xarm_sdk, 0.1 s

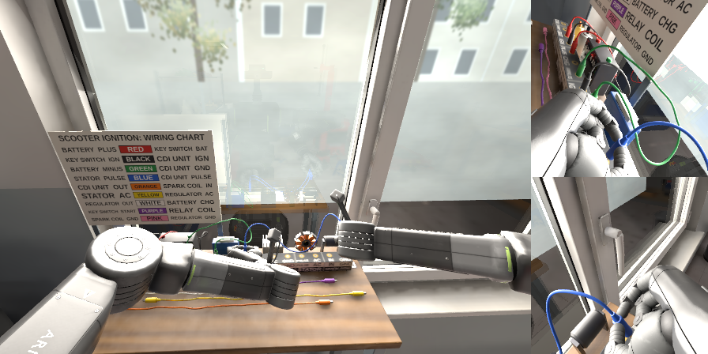R 596 -253 114, 61 20 -77, 31 -95 0, 1, tips 18 34 106, 18 57 108, 6 45 65, -10 42 57, -22 41 52. L 612 41 71, 90 -6 -44, -7 -100 -1, 1, tips 17 -34 106, 18 -57 108, 7 -45 65, -10 -43 57, -21 -41 52. Base. Camera 114 -5 548, 90 -3 -43, -3 -100 0
right.set_servo_cartesian([595.8, -253.3, 114.0, 180.0, -39.8, 18.4])
right.set_gripper_position(12)
right.move_thumb(18.0, 34.4, 106.1)
right.move_index(18.4, 56.9, 108.1)
right.move_middle(6.4, 44.7, 64.8)
right.move_ring(-10.0, 42.4, 57.4)
right.move_little(-21.7, 40.7, 52.4)
left.set_servo_cartesian([611.7, 41.5, 70.6, -179.2, -64.1, -4.6])
left.set_gripper_position(13)
left.move_thumb(17.3, -34.3, 106.4)
left.move_index(18.5, -56.6, 108.1)
left.move_middle(6.5, -44.9, 64.6)
left.move_ring(-9.9, -42.8, 57.1)
left.move_little(-21.4, -41.3, 52.4)
base.move(0.0, 0.0, 0.0)

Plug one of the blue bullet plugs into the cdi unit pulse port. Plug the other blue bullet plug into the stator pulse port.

right.set_servo_cartesian([595.7, -253.3, 114.0, 179.9, -39.7, 18.4])
right.set_gripper_position(0)
right.move_thumb(17.7, 37.6, 104.6)
right.move_index(18.8, 53.8, 106.7)
right.move_middle(6.3, 44.7, 64.9)
right.move_ring(-10.1, 42.6, 57.2)
right.move_little(-21.3, 40.6, 52.4)
left.set_servo_cartesian([611.8, 42.6, 65.4, -179.2, -64.1, -4.5])
left.set_gripper_position(0)
left.move_thumb(17.5, -37.5, 105.1)
left.move_index(19.0, -52.5, 106.0)
left.move_middle(6.5, -44.9, 64.8)
left.move_ring(-9.9, -42.8, 56.9)
left.move_little(-21.0, -41.3, 52.7)
